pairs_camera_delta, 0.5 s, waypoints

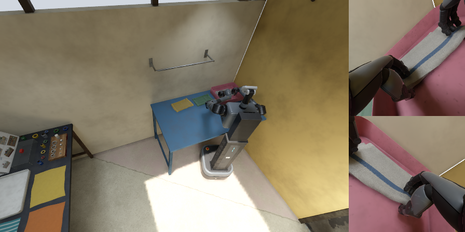R 868 -332 2234, -7 59 80, -32 -78 54, 41, tips 17 18 123, 26 76 124, 6 75 124, -15 75 121. L 675 -280 2178, -5 59 81, 19 80 -57, 40, tips 17 -19 123, 26 -75 124, 6 -75 124, -15 -76 121. Base. Camera 1469, 5 -66 -75

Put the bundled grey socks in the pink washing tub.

R: position x=+12 y=-59 z=-112 rotation rx=-0.5 ry=+0.1 rz=-0.7 grip=-1 thumb thumb_x=+0 thumb_y=+1 thumb_z=+0 index index_x=+0 index_y=-1 index_z=+0 middle middle_x=+0 middle_y=-1 middle_z=+0 ring ring_x=+0 ring_y=-1 ring_z=+0 | L: position x=+10 y=-58 z=-111 rotation rx=-0.9 ry=+0.0 rz=-0.1 grip=+1 thumb thumb_x=+0 thumb_y=+2 thumb_z=+0 index index_x=+0 index_y=-1 index_z=+0 middle middle_x=+0 middle_y=-1 middle_z=+0 ring ring_x=+0 ring_y=-2 ring_z=+0 | base forward=+0 left=+0 turn_left=+0.0
